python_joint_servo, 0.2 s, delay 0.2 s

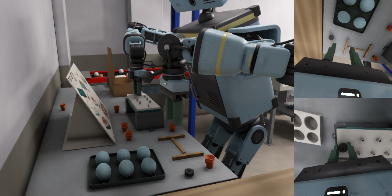R joints 131 40 -115 128 -85 71 70, 369 -157 109, 0 1 -100, -25 97 0, 27. L joints 105 76 -76 122 93 -98 45, 390 374 159, -1 0 -100, -1 -100 0, 43. Torso joints 453. Base. Camera 643 988 404, -26 -93 -27, -96 28 -2
right.servo_j([2.288, 0.702, -2.010, 2.240, -1.485, 1.240, 1.216])
right.gripper.move(0.027)
left.servo_j([1.831, 1.331, -1.332, 2.122, 1.624, -1.705, 0.786])
left.gripper.move(0.043)
torso.move(0.453)
base.move(0.000, 0.000, 0.000)

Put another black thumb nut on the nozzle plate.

right.servo_j([2.286, 0.703, -2.012, 2.239, -1.488, 1.240, 1.214])
right.gripper.move(0.021)
left.servo_j([1.670, 1.504, -1.402, 2.132, 1.509, -1.497, 0.622])
